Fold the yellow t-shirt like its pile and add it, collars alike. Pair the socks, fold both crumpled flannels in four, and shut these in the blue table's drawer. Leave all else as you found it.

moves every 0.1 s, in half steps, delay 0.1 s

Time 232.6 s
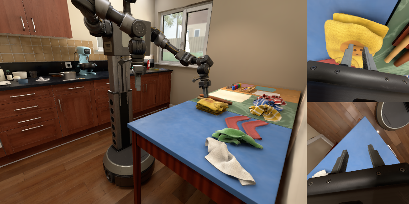C519 R479551444500600500476500597050e429450429 L607586525518597481572500569020e576517596

L500532500
L500532500
L500526500
L500522500
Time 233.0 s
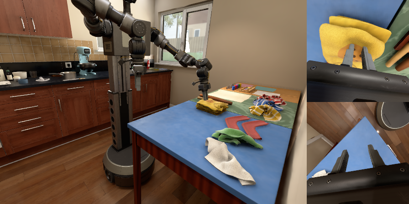C519 R479551444500600500476500597050e429450429 L607593525518597481572500569020e574519596

L500516500
L500514500
hold
hold
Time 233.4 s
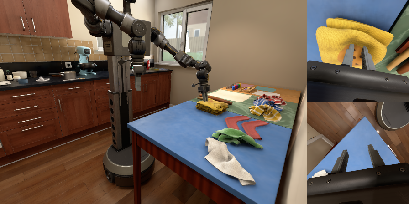C519 R479551444500600500476500597050e429450429 L607595525518596481572500569020e574520596

L499504502
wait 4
L500500500
hold
hold
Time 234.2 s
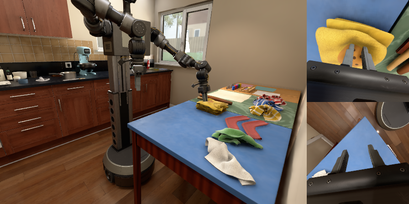C519 R479551444500600500476500597050e429450429 L607595525518596481572500569020e574520596

hold
L500500500
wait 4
L500502500500500500540
L500502500500500500540
L500502500500500500540
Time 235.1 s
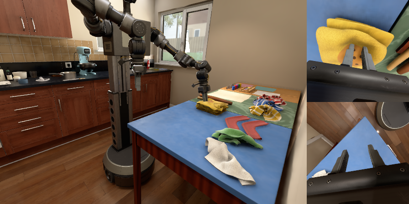C519 R479551444500600500476500597050e429450429 L607595525518596481572500569028e574520596

L500500500500500500540
L500500500500500500540
L500502500500500500540
L500502500500500500533
